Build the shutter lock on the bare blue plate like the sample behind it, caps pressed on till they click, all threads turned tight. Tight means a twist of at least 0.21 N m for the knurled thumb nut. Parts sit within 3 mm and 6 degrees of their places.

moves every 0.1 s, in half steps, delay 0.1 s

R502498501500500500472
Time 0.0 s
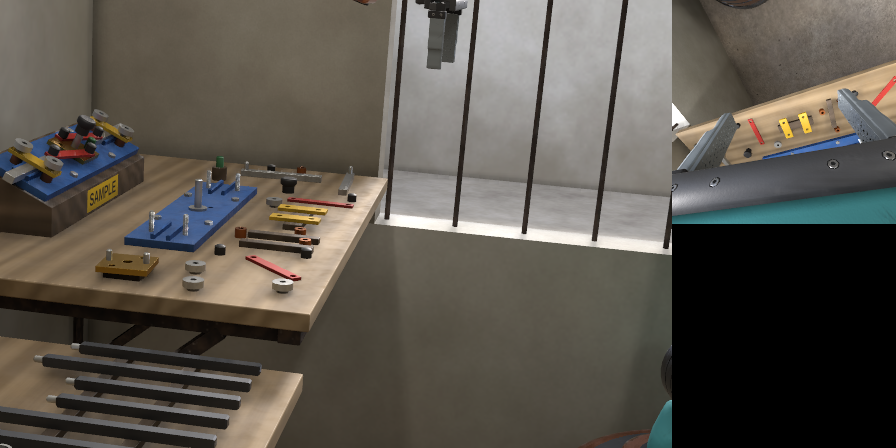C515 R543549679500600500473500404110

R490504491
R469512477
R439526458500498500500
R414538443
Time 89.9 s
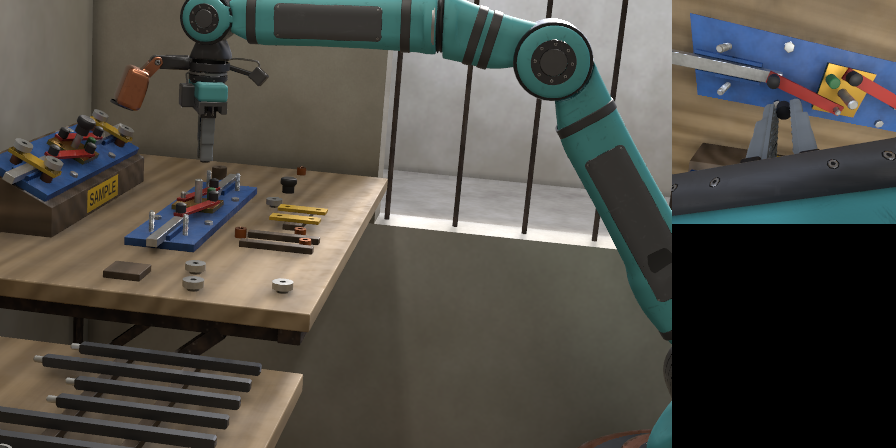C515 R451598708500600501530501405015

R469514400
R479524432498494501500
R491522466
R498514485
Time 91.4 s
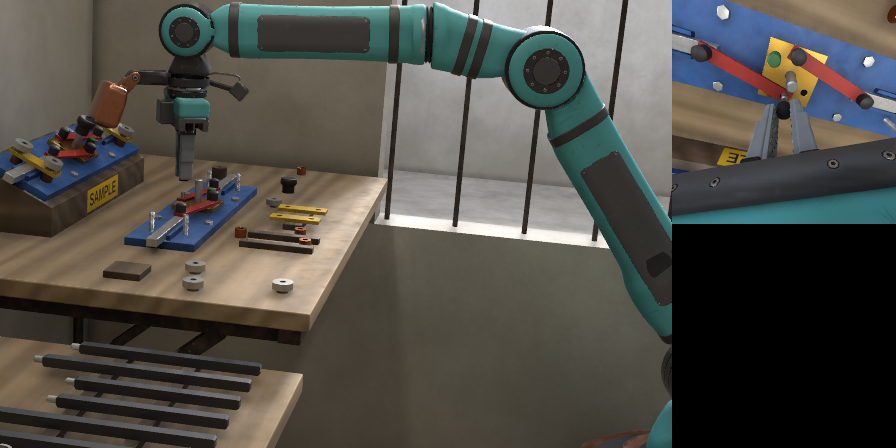C515 R446603695500600500535500406015

R504508501
R504518501
R502526501
R502530501
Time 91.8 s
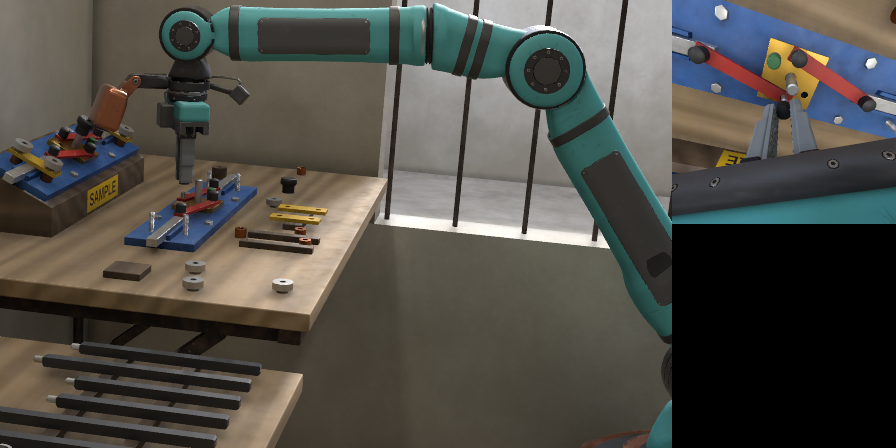C515 R446605695500600500535500406015

R502528501
hold
R503508503
hold
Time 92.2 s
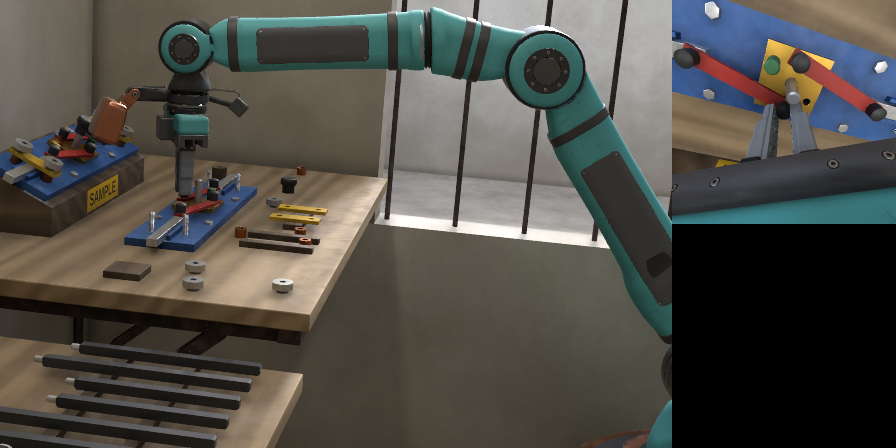C515 R446609695500600500535500406015

hold
hold
R502498501500500500510
R502498501500500500508
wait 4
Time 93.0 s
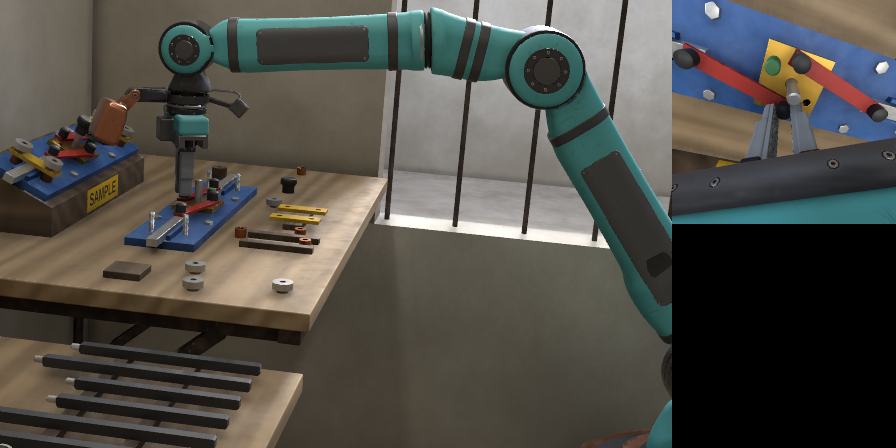C515 R446609695500600500535500406015

hold
hold
R504490501
R504466501
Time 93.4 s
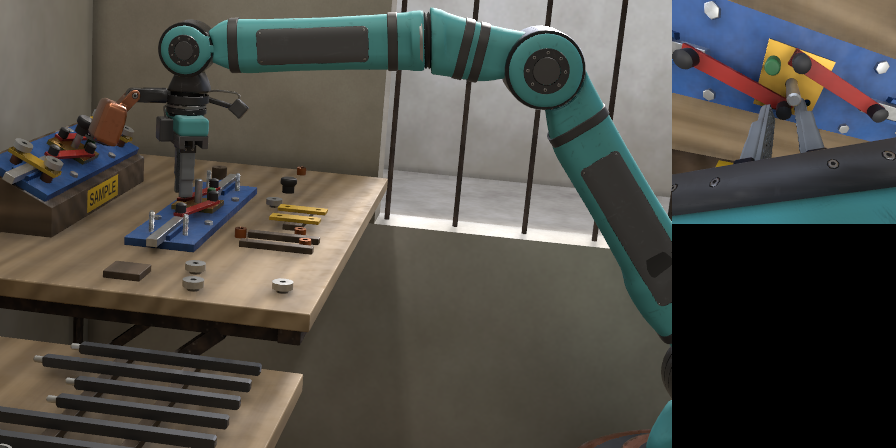C515 R446609695500600500535500406023

R504442501500496500500
R506434502500476500500
R508444500500452500500
R515464498500430500500
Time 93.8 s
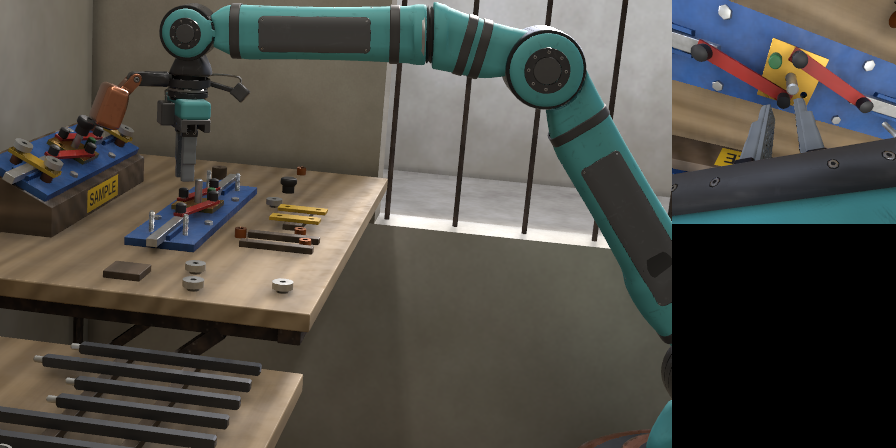C515 R447601695500600500544500410023

R521478498500418500517
R528490497500414500500
R530498498500412500500
R526510497500412500500
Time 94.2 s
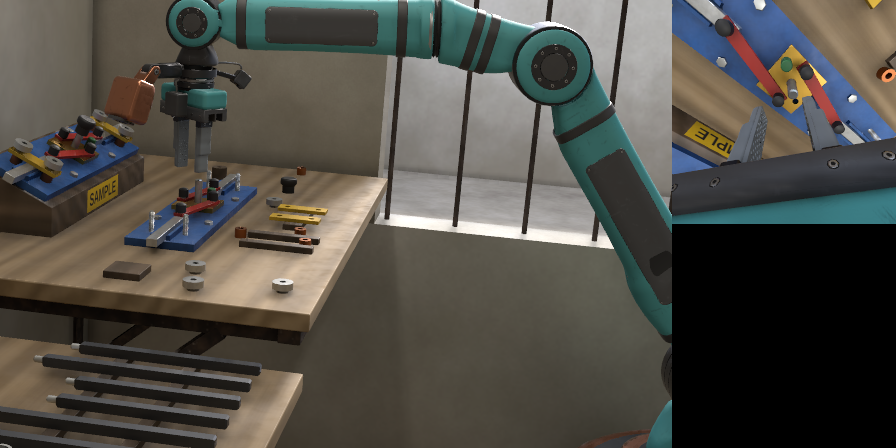C515 R450599694500600500579500439040

R517518498500416500500
R511528499500430500500
R506532500500448500500
R506534502500470500500
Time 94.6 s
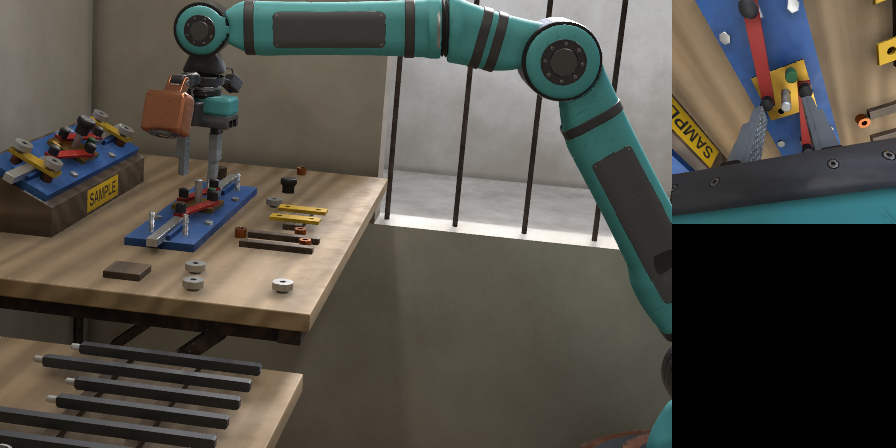C515 R452603694500600500597500477040

R504532501
R501532502501496504500
R499534502500500508500
R499540502502500509500
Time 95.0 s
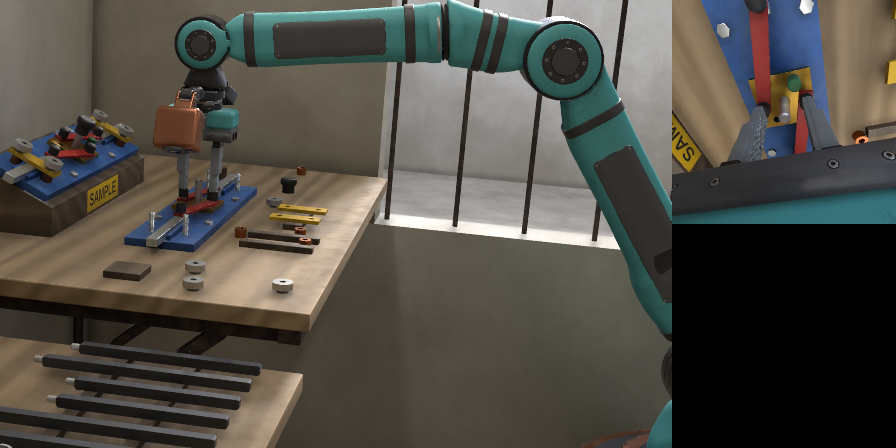C515 R452607694498600501599502483040

R498550501500500506500
R498550501
hold
R496550501499500489500
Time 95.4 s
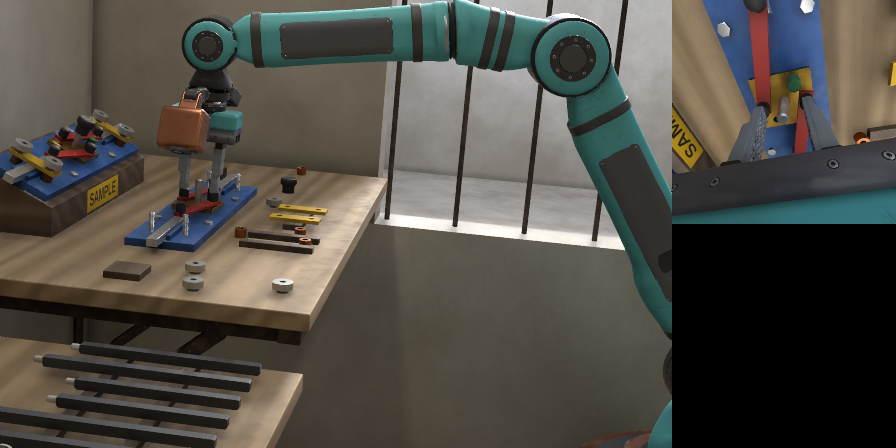C515 R452607693496600500598504483039

R498550501497502481500
hold
R499546502
R499534502500500500500
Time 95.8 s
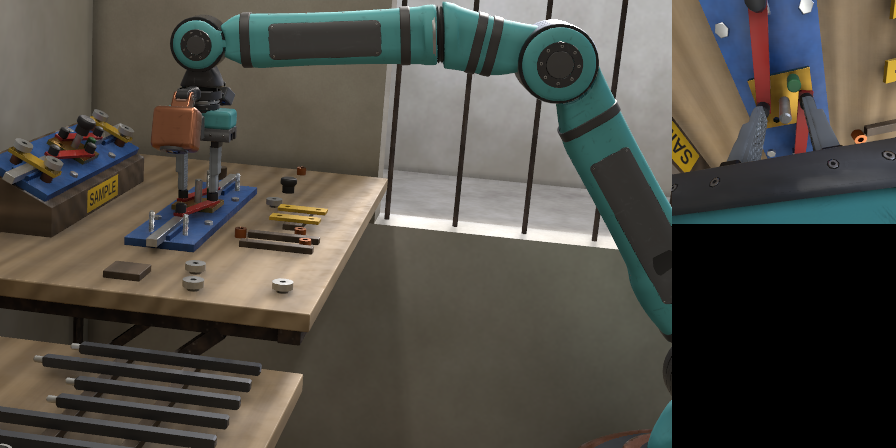C515 R452607694502600499598497483040

R501520502501500504500
R502510501501500504500
R504502501
hold
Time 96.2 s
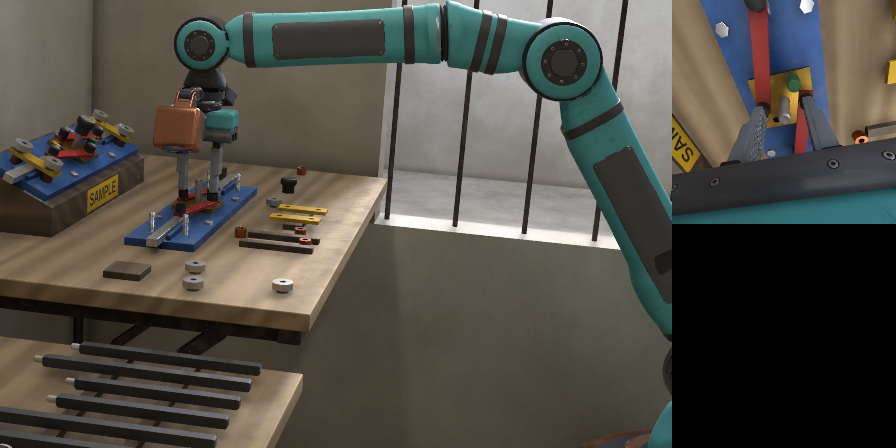C515 R452607693500600499599500483040

hold
hold
R501482502
R506462500
R524440490500504500500
